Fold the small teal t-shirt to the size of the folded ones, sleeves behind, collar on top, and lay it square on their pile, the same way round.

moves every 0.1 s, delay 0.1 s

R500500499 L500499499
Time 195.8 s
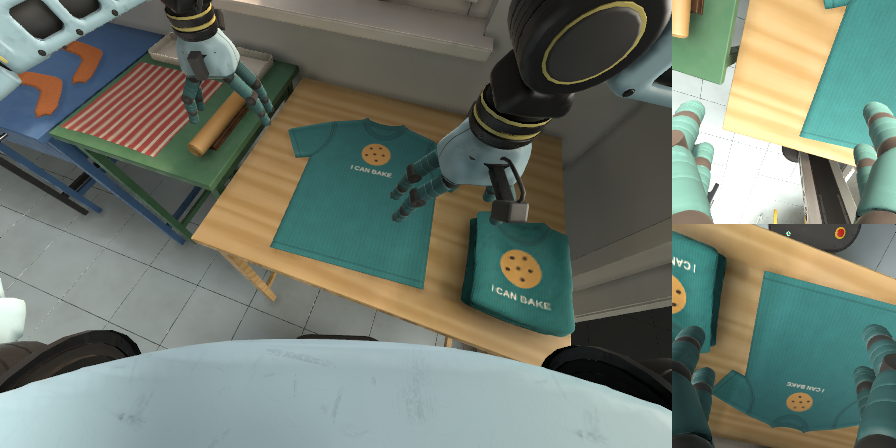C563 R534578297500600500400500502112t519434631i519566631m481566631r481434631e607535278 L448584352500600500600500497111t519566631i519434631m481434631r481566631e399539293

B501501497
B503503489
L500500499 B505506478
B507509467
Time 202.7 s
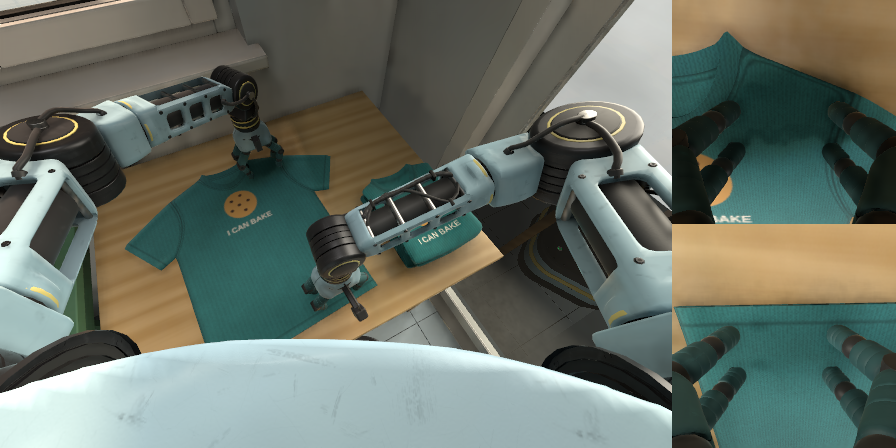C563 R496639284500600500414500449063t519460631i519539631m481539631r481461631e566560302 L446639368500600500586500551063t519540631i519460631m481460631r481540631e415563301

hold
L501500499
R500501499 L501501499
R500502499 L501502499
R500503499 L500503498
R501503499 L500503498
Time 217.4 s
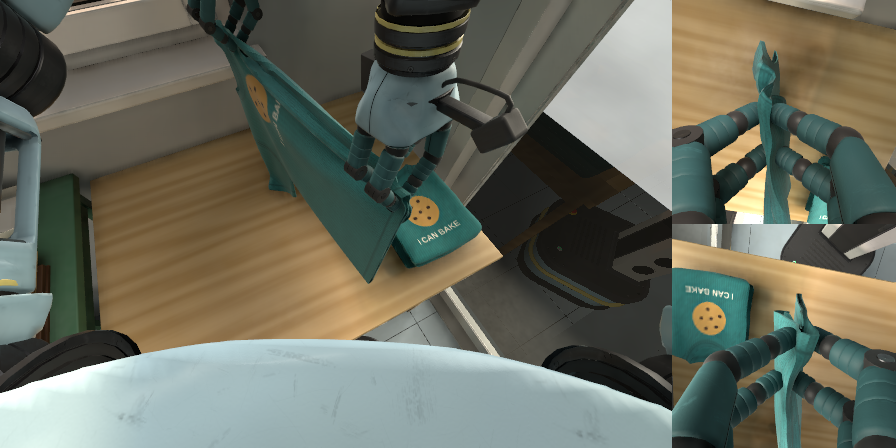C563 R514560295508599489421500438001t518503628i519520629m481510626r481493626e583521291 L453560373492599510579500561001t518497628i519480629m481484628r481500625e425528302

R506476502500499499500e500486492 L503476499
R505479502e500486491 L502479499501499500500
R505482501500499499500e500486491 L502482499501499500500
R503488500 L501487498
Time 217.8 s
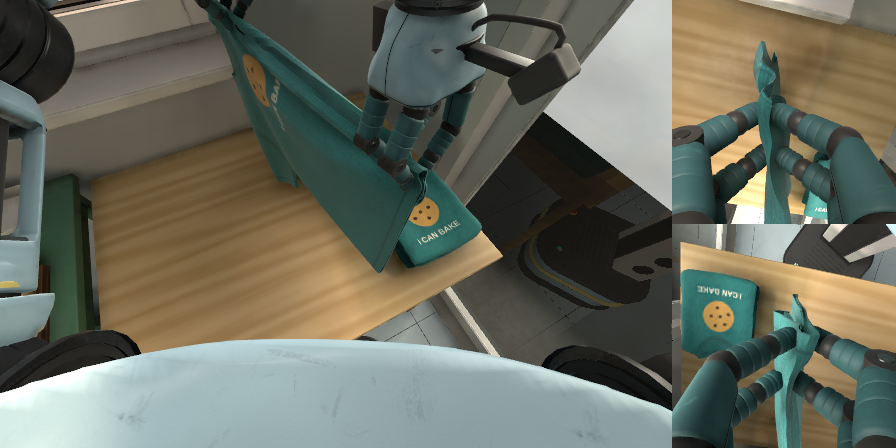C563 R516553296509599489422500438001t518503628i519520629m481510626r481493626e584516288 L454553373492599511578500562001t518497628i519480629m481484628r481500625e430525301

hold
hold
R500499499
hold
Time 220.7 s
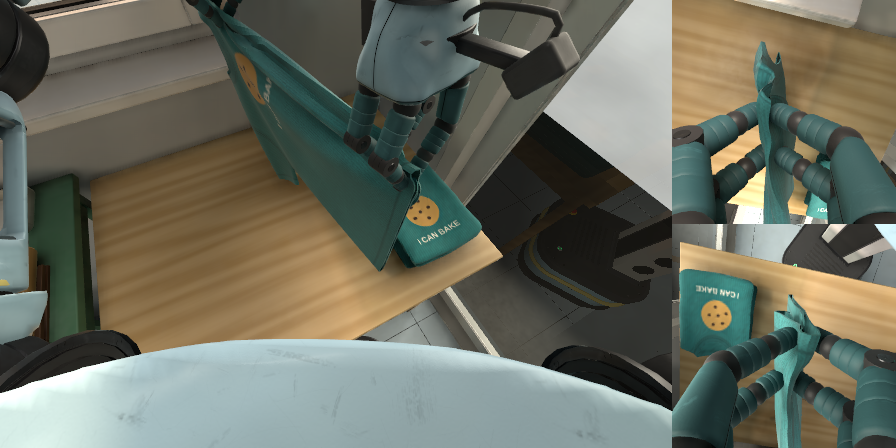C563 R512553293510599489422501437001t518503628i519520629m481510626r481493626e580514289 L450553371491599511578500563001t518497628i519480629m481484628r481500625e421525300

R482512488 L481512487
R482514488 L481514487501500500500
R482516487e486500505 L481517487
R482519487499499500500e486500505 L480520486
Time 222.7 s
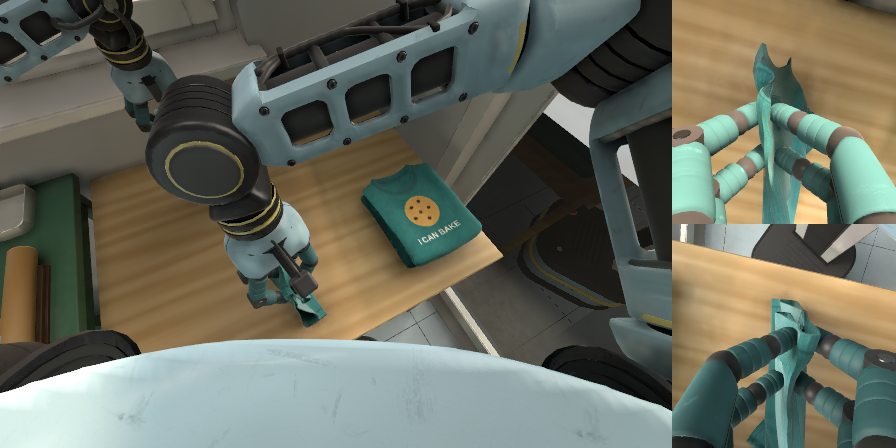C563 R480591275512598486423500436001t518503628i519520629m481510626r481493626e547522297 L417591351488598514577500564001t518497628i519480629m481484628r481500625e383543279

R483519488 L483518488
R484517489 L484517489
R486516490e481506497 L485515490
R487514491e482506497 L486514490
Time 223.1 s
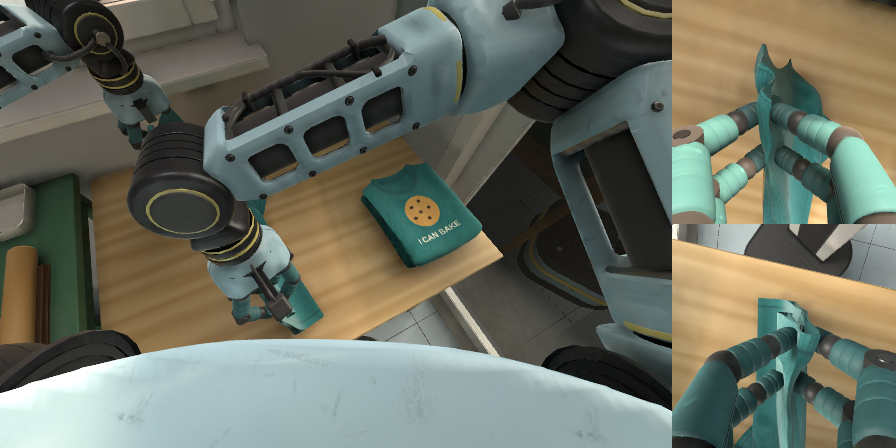C563 R473598271512598486423500436001t518503628i519520629m481510626r481493626e538526297 L410598347488598515577500564001t518497628i519480629m481484628r481500625e379546272

R488513492500499500500e484505497 L487512491
R489511492 L489510492
R493508494 L493507494
hold
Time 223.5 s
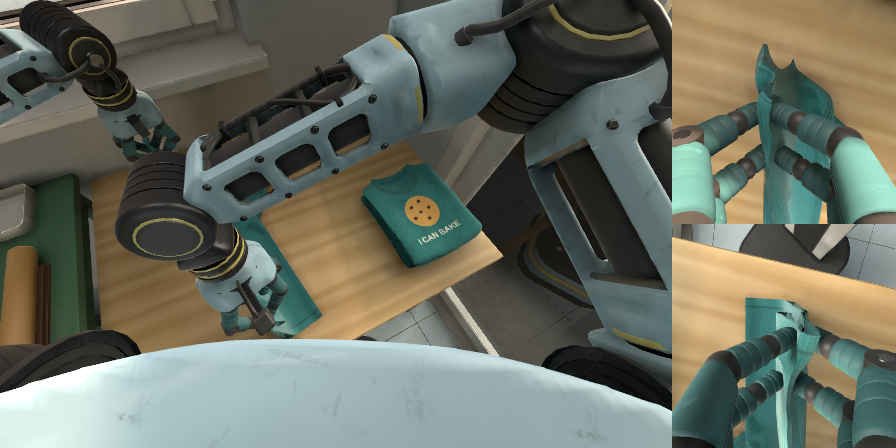C563 R469602268513598486423500436001t518503628i519520629m481510626r481493626e533528296 L406603345488598515577500564001t518497628i519480629m481484628r481500625e377547269

hold
hold
hold
hold
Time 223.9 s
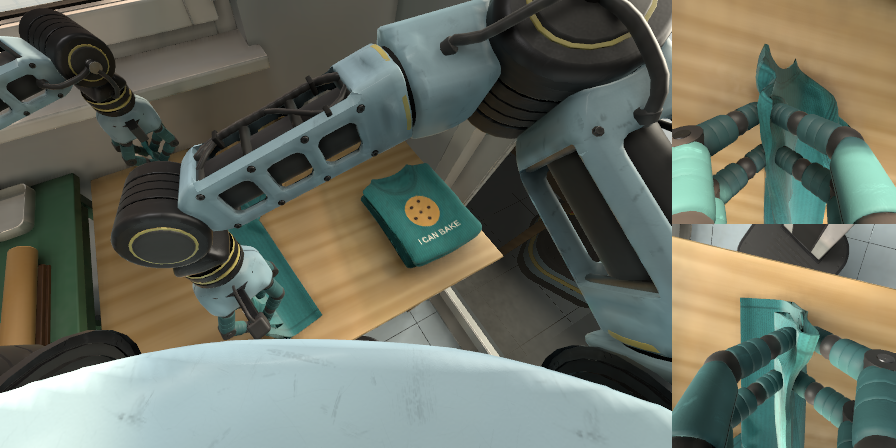C563 R469603268512598486423500436001t518503628i519520629m481510626r481493626e533528296 L405603344488598514577500564001t518497628i519480629m481484628r481500625e377547268

hold
R501499499 L501498500
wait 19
R502500499 L502499500
R505500501499501501500 L505499502
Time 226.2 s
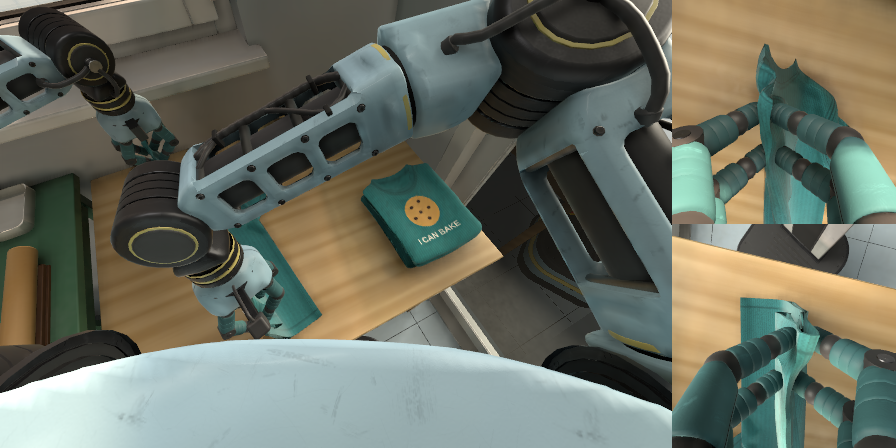C563 R469603268512598486423500436001t518503628i519520629m481510626r481493626e533528296 L405603344488598514577500564001t518497628i519480629m481484628r481500625e377547268

R509500504 L509500505500500501500
R512501507499502502500 L513500508
R514502508499502502500 L516500509499501501500
R515502509499503502500 L517501510499501501500
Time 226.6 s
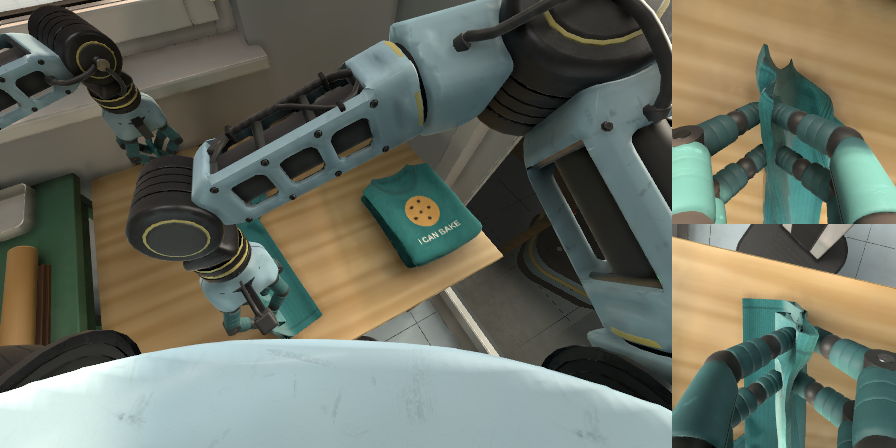C563 R471603269511598485423499437001t518503628i519520629m481510626r481493626e536528297 L408603346487598514577501564001t518497628i519480629m481484628r481500625e378547271

R516503508499503502500 L518502510499501502500
R516505508498502503500 L518503511498501502500
R516508508498502503500 L519505512498501502500
R517511509498502503500 L520508512498501503500
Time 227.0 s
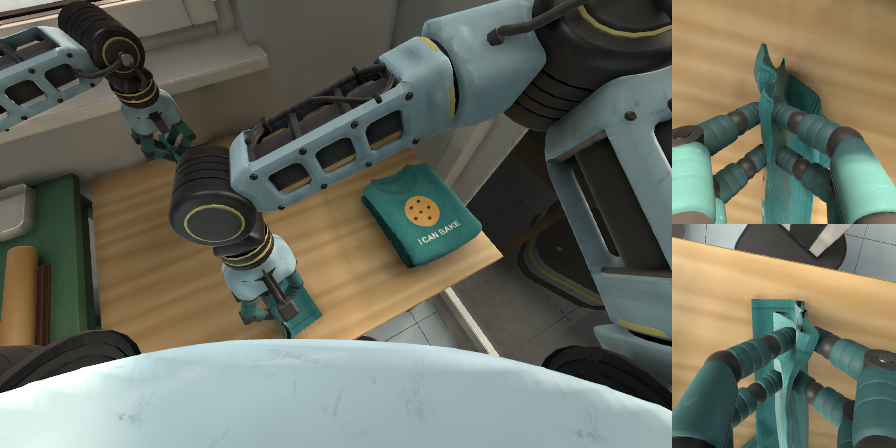C563 R475604272507598483421495439001t518503628i519520629m481510626r481493626e542528299 L413604349486598512578503563001t518497628i519480629m481484628r481500625e382547277

R517514510498502503500e521506505 L520511512498500503500r500470474
R517517510498502503500e520506504 L520515512498500503500
R516520510498502504500 L520518512498500503500
R517522509498502504500 L520522512497501504500
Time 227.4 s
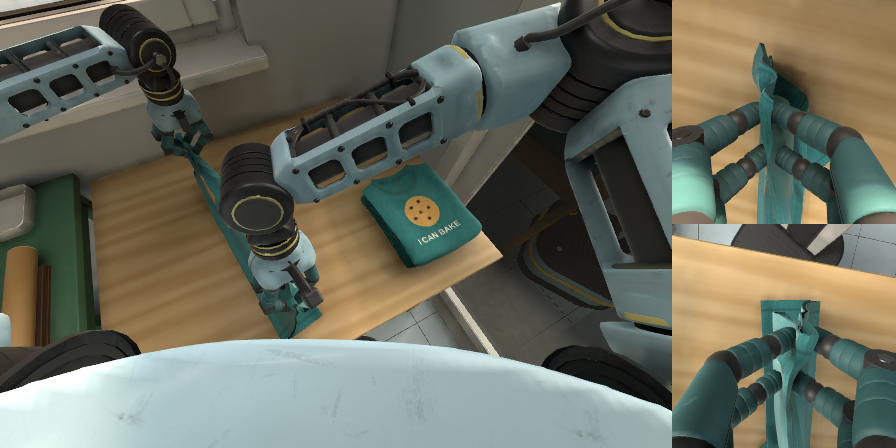C563 R480609276503598480420491441001t518503628i519521629m481510626r481493626e549530301 L419608354483598509578508562001t518497628i519480629m481483628r481500625e387548284

R517524509498502504500 L520523513497501504500
R517524510498502504500r500529478 L520524513497501504500
R517523510498502504500 L521524513498500503500i500543472
R518522510498502504500i500456471 L521522513498500503500m500537476
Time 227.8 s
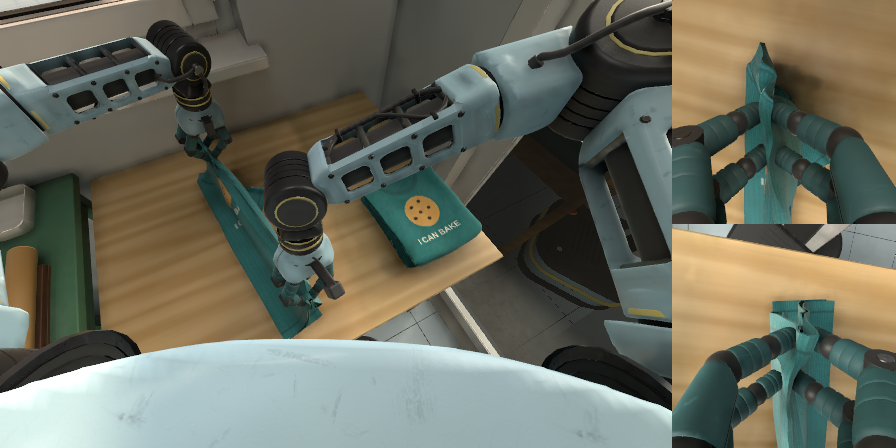C563 R486617280498597477419485443001t518504628i519521630m481510626r481493626e558536302 L426616359478597505578514561001t518497628i519480629m481483628r481500625e397551293

R518521510498501504500 L521521512498500503500
R517520510498501504500 L520520512497501504500
R517520510498501504500 L520520512497501504500
R517519509499502504500e520511498 L519519512497500503500
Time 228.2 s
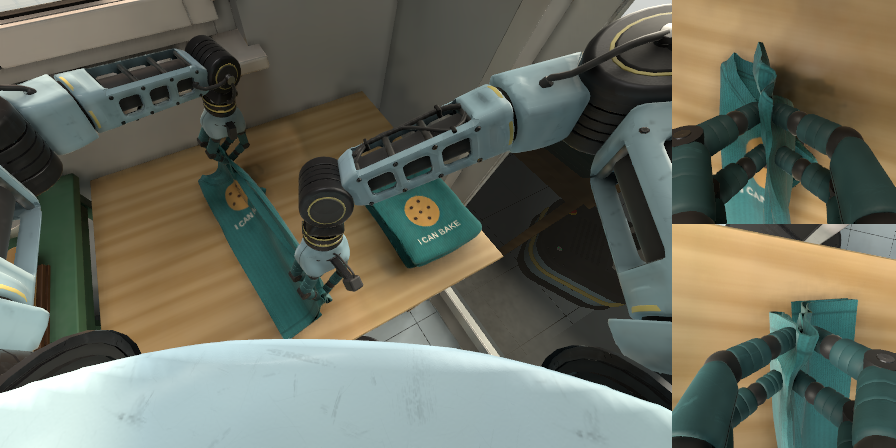C563 R490624283493597475419480445001t518504628i519521630m481510627r481493626e564539302 L431623363475597502577519561001t518497628i519480629m481483628r481499625e405554298

R516519509499502504500e519510498 L519519511498500503500e537510514
R515518508499502503500e516510498 L518518511498500503500
R514517508499501503500e515510498 L517517510498500503500
R514516508499501503500 L516516510498500503500r500470474
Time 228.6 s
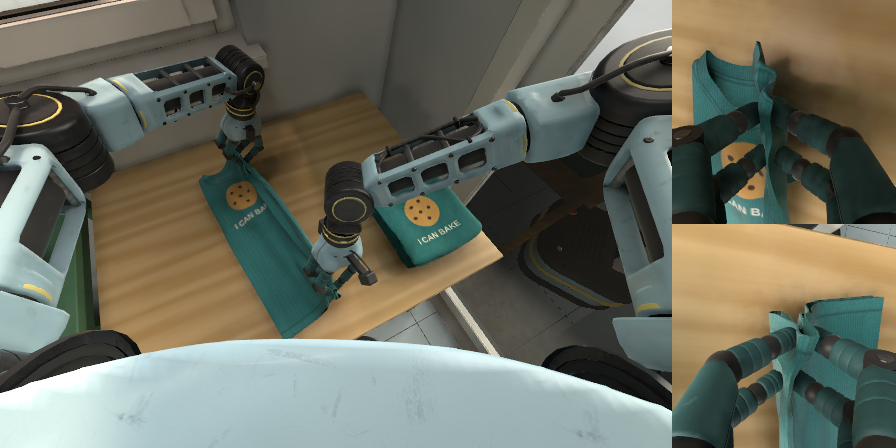C563 R495630286488596473419475447001t518504628i519521630m481510627r481493626e570543302 L437630367472596498576524560001t518497628i519480629m481483628r481499625e417557303

R513515508499501503500 L515515509499501503500
R512514507499501503500m500468477 L513515508499501503500
R511513506499501503500 L512513507
R509512505499501502500 L511512507499500502500
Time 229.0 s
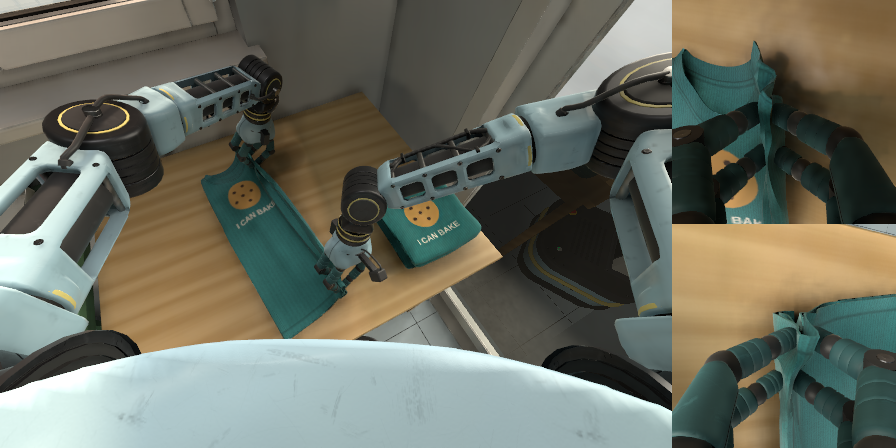C563 R499636289485595472419472448001t518504628i519521630m481510627r481493626e574547301 L442636370469595495576528559001t518496628i519480629m481483628r481499625e430562305

R508510504499501502500 L509509505
R506507502 L507506501
hold
R501501500
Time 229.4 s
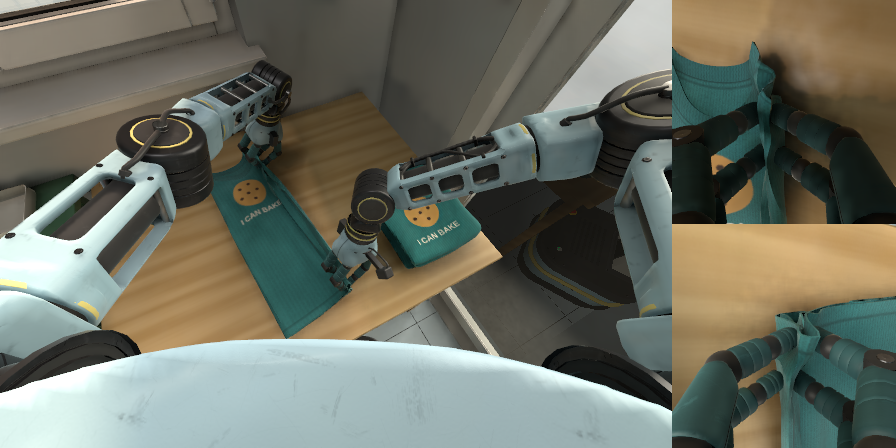C563 R502640291482594471419469450001t518504628i519521630m481510627r481493626e577550300 L445640373468594494575530558001t518496628i519480629m481483628r481499625e445567304

hold
hold
L499499497500500501500
hold
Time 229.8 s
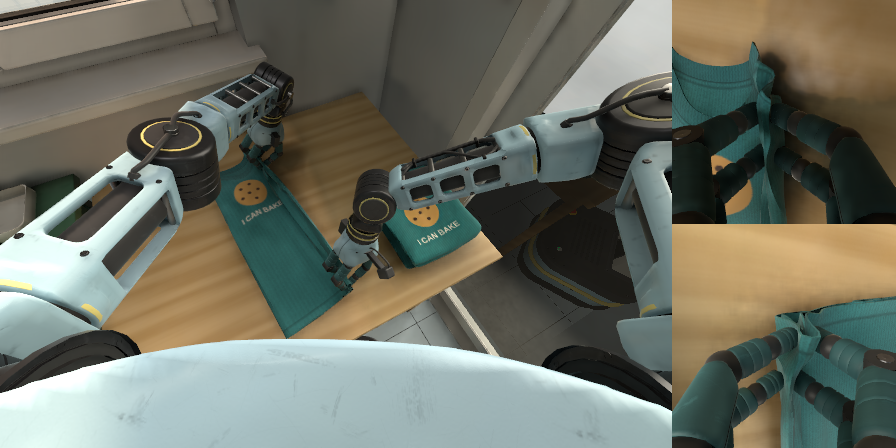C563 R502640291482594471419469450001t518504628i519521630m481510627r481493626e578550300 L445640373467594494575530559001t518496628i519480629m481483628r481499625e446567304

hold
hold
hold
hold
R500499499501500498500 L501498499501501498500e492500503
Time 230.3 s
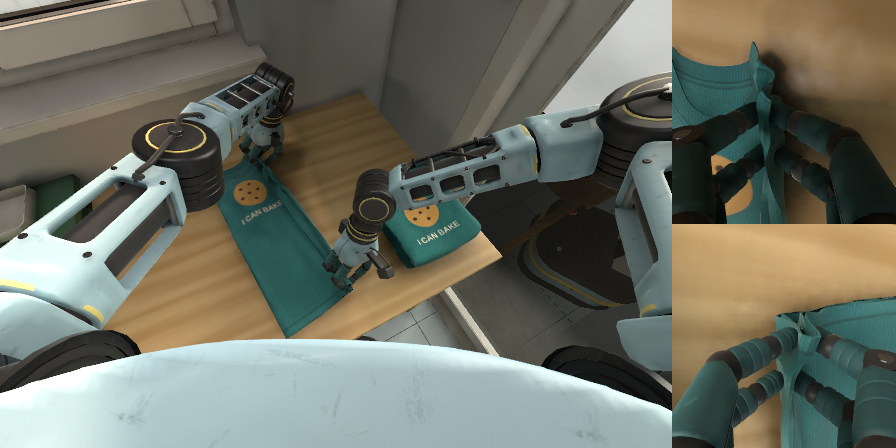C563 R502640291482594471419469450001t518504628i519521630m481510627r481493626e578550300 L445640373467594494575530558001t518496628i519480629m481483628r481499625e447567304

R500499500502500497500 L503498500502502497500e482498504
R501499500503500495500 L504498501503503496500
R501499500503500494500 L504498501504503495500
R501499500503500494500 L504498500504503495500
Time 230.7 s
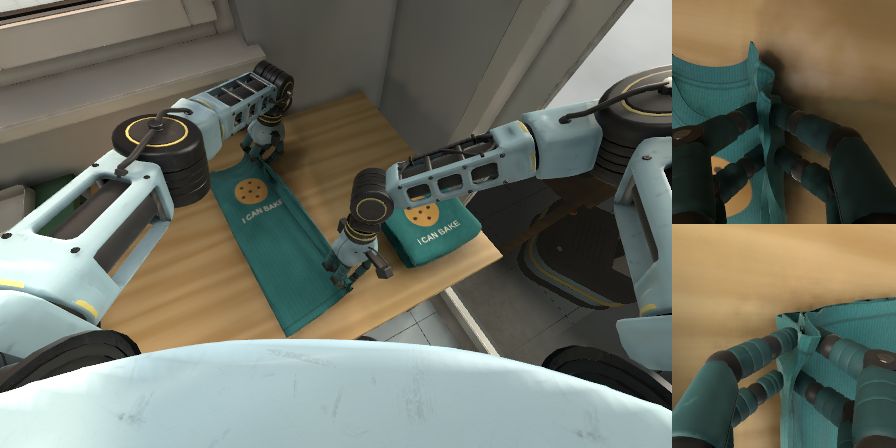C563 R502639291485595473418473449001t518504628i519521630m481510627r481493626e576549300 L446639374469595497577527557001t518496628i519480629m481483628r481499625e443566304

R501499500503500495500r500529478 L504499500504502495500
R500499499502501496500
hold
hold
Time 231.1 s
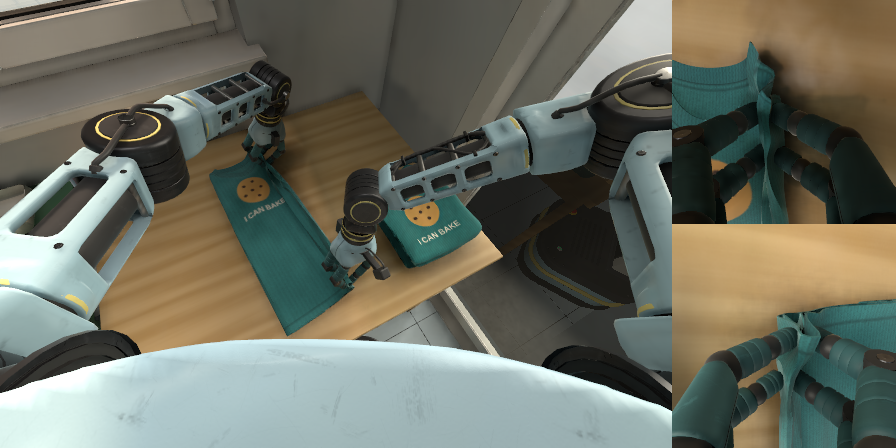C563 R502639292491597476417479449001t518504628i519521630m481510627r481493626e573547301 L448639374474596501580521557001t518497628i519480629m481483628r481499625e435565305

R501500499
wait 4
L499499497
hold
hold
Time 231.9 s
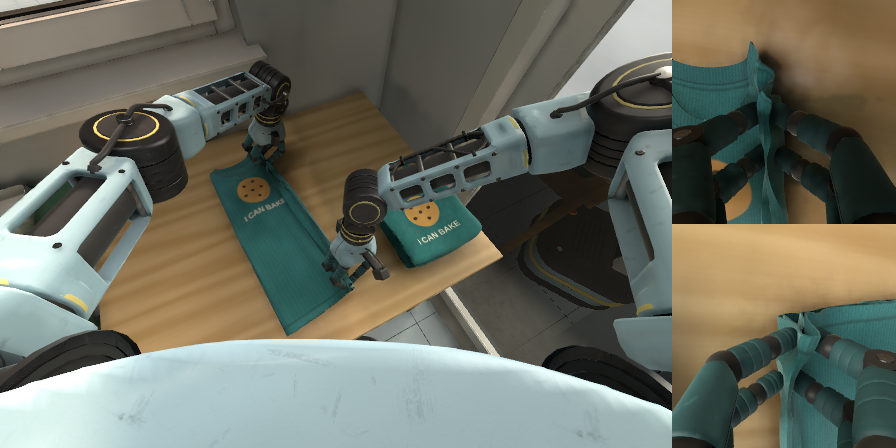C563 R502639292491597476416480449001t518504628i519521630m481510627r481493626e573547301 L448639374474597501580521557001t518497628i519480629m481483628r481499625e434564305

hold
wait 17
R501499500t500521484i500459475m500472481r500526482 L501498499t500479484i500540476m500534479r500474479
R502499500t500500497i500477491m500489495r500508496 L502498499t500500496i500522491m500517493r500494495
R503498501499500500500t500474503i500502500m500513503r500484504 L503497500t500526503i500498501m500494502r500522505
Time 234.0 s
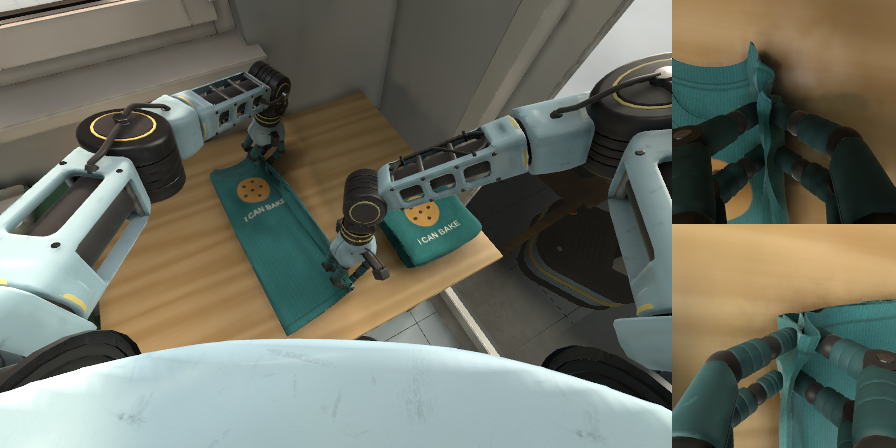C563 R503639292491597476416480449001t518504628i519521630m481510627r481493626e573547301 L448639374474597501580521557001t518497628i519480629m481483628r481499625e435564305

R503498501t500467503i500512501m500522504r500475505 L503497500501500500500t500533503i500487502m500485503r500533506
R503498501499499499500t500465502i500518502m500526504r500471505 L503497500t500535503i500482503m500481503r500536505
R503499501t500481501i500514502m500517503r500482503e500498500 L503498500502500501500t500519500i500486501m500485501r500523502
R503499501499500499500t500494500i500506501m500507501r500493501e500498500 L503498500t500506500i500494500m500494500r500508500
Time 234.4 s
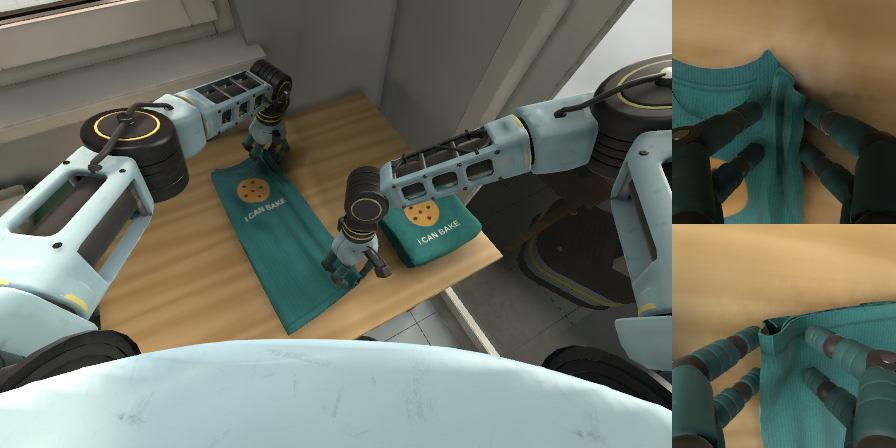C563 R503638292491596475417479449038t518473631i519527630m481526630r481474630e574547301 L449638375474597502580520557037t518527631i519473631m481473631r481525631e435564305

R503499501i500501500m500501500e499498500 L503498500
R503498501m500499500r500501500e500498500 L503498500t500498500r500498500
R503498501499500500500e503500499 L504498500501501501500
R503498501 L503498500
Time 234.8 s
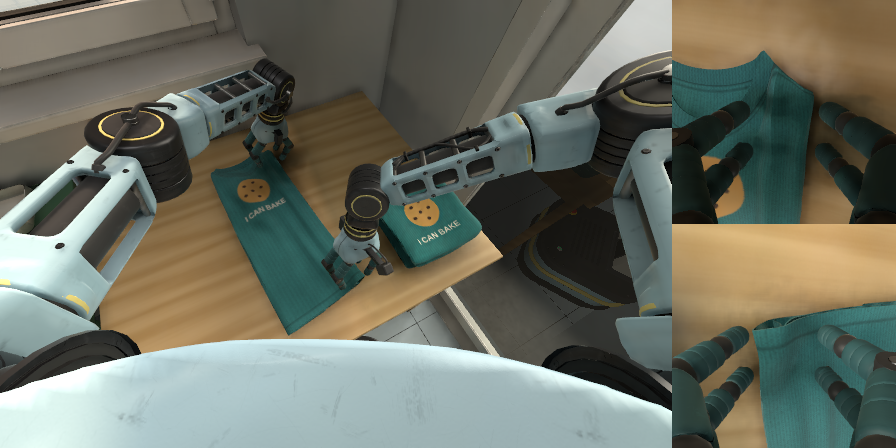C563 R504639293492596474416479449049t518467631i519532631m481533631r481467631e574546301 L450638375473596503580520557049t518533631i519467631m481467631r481533631e437564305

R503499501499500499500 L503498500
R503498501 L503497500501500500500
R503498501499500499500 L503497500
R503498501 L503498500502500501500
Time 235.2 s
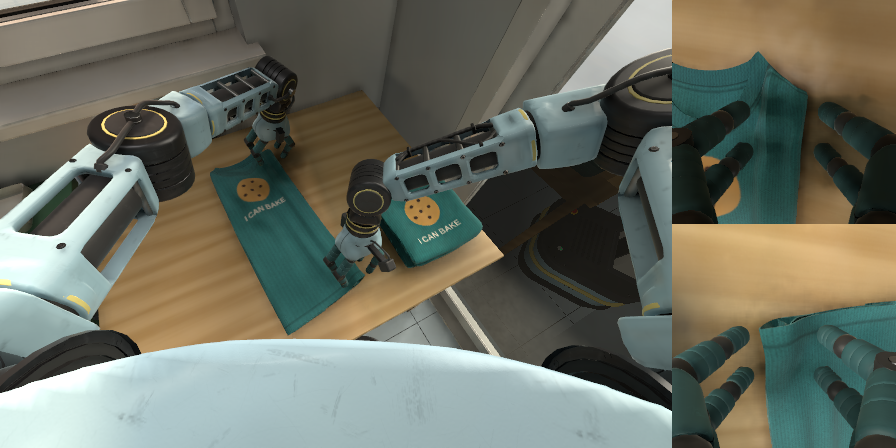C563 R505637293493596473416479449049t518467631i519532631m481532631r481467631e575545301 L451637376473596504580521557049t518533631i519467631m481467631r481533631e438564305

R503498501499500499500 L503498499
hold
hold
R500500499
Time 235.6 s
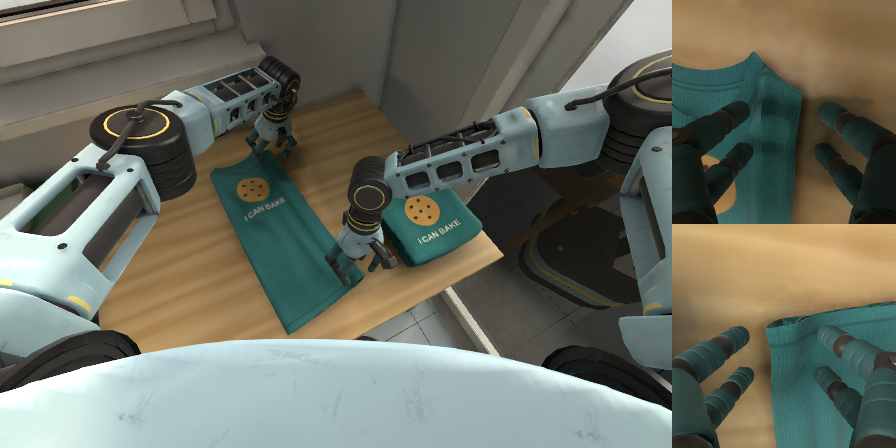C563 R506636294494596472416480450049t518467631i519532631m481532631r481467631e575545301 L452636377472596505580520557049t518533631i519467631m481467631r481533631e438563305

hold
hold
R500495499501498500500t500489500i500512500m500512500r500489500 L500494498501499499500t500511500i500489500m500489500r500511500
R500490499502497500500 L500489498501498498500
R499485500503496500500m500510500 L501484497502497497500t500510500i500490500r500510500
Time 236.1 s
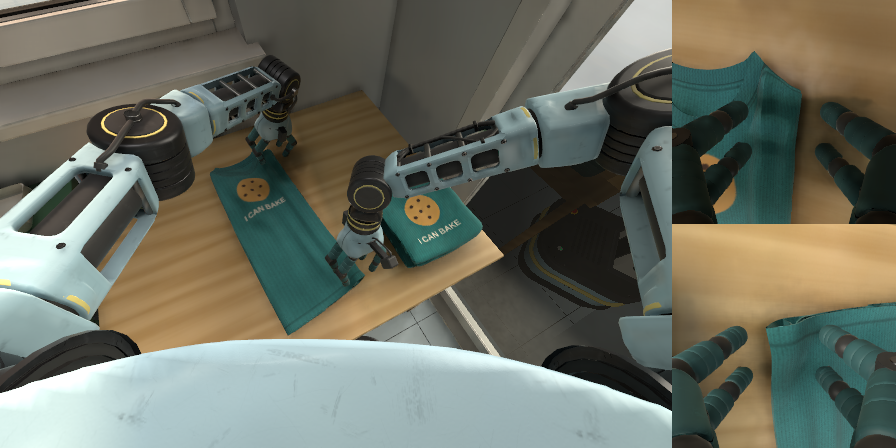C563 R506635294494596472417480448064t518460631i519539631m481539631r481461632e575544300 L452635377472596506579519558062t518540631i519461631m481461631r481539631e437563305

R499483500504496500500 L500482496502496496500
R499481501504496500500 L501481495502496496500
R498481501504495499500 L501480494502496496500e483487500
R497481503504495499500 L501480494502496495500e482487499
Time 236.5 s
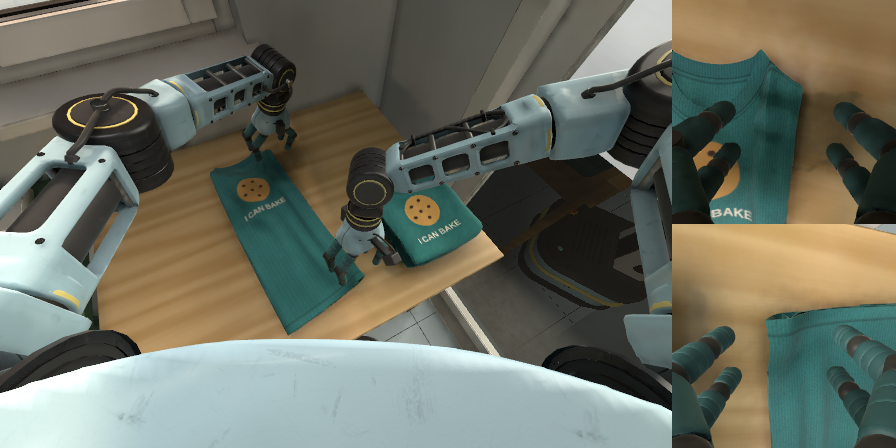C563 R506630294495597476419482444072t518456631i519544631m481543631r481457631e576541300 L452630376476597507578515561071t518544631i519457631m481456631r481543631e432560306

R497482503504494499500 L501481493502496495500e483487499
R496483504505493500500 L501483492503494495500
R496485504505491500500 L502485491503493495500
R495487506505488500500 L501487488502489495500
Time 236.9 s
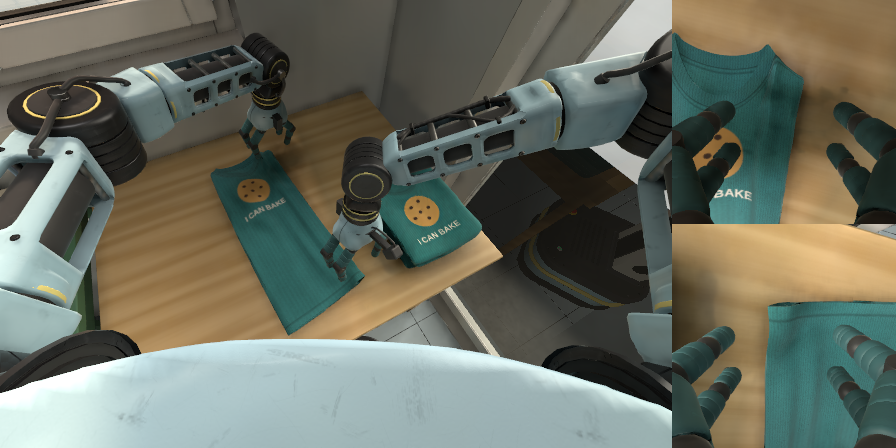C563 R505625296497598481423486438072t518456631i519544631m481543631r481457631e575538300 L453625374480598509575509566071t518544631i519456631m481456631r481543631e425556305

R494488509504485500500 L500488485501485495500
R492489513503482501500 L498489480501482495500
R491490516503480501500 L496489476501481495500
R489490518503480501500 L493489471501480495500
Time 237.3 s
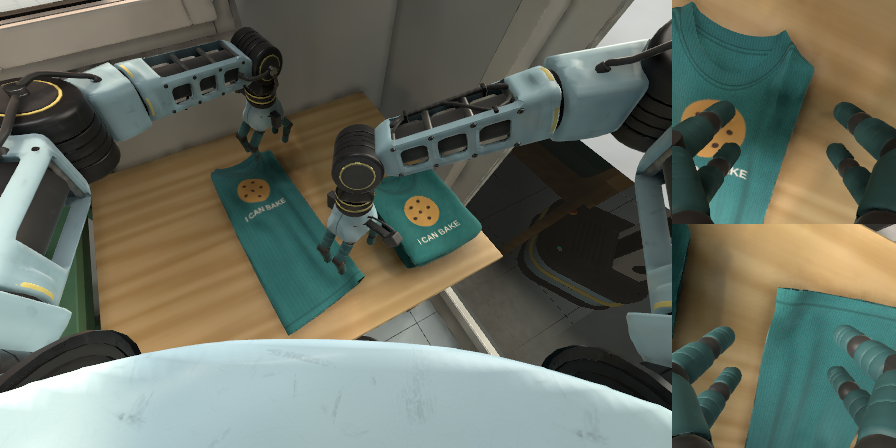C563 R503621300500599485435488425072t518456631i519544631m481543631r481457631e573536300 L453621369485598508563503577071t518544631i519456631m481456631r481543631e418554304

R487490521503479501500e485499503 L491490467501480494500
R485491523504479501500e483498503 L489491463501479494500
R484492525504478502500 L489492461500479494500
R484493525504478502500 L488493459500479495500
